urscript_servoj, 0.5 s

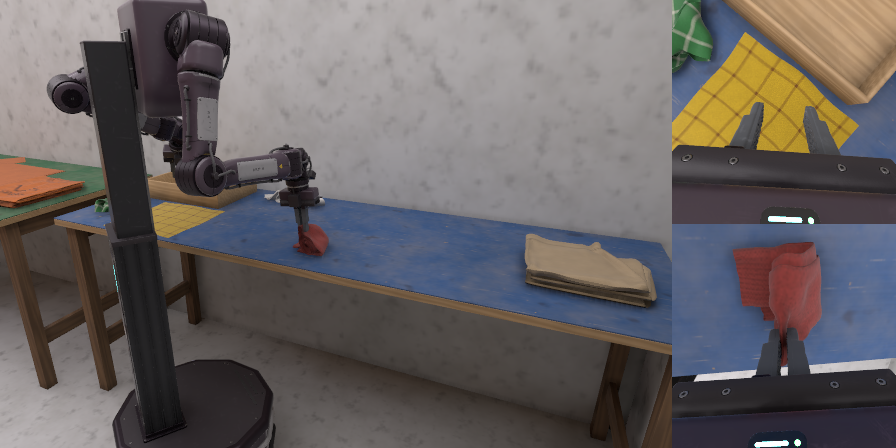R joints -13 13 -19 106 -29 -87 12, 352 -141 84, 7 -9 -99, 63 -77 11, 6. L joints -66 -2 14 135 29 -58 37, 129 421 156, 8 46 -88, 94 -32 -8, 43. Torso joints 908. Base. Camera -232 -1310 576, 48 81 -35, 86 -51 0
servoj([-0.2214, 0.2226, -0.3377, 1.8472, -0.5094, -1.5215, 0.2020]) # right
rq_move(240) # right
servoj([-1.1578, -0.0429, 0.2456, 2.3608, 0.4988, -1.0077, 0.6491]) # left
rq_move(155) # left
set_torso([0.908])
set_base([0.000, 0.000, 0.0000])

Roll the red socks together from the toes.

servoj([-0.1620, -0.0793, 0.0794, 1.7744, -0.6409, -1.6435, -0.1417]) # right
rq_move(244) # right
servoj([-1.1576, -0.0421, 0.2443, 2.3606, 0.5013, -1.0079, 0.6479]) # left
set_base([0.000, 0.000, 0.0005])
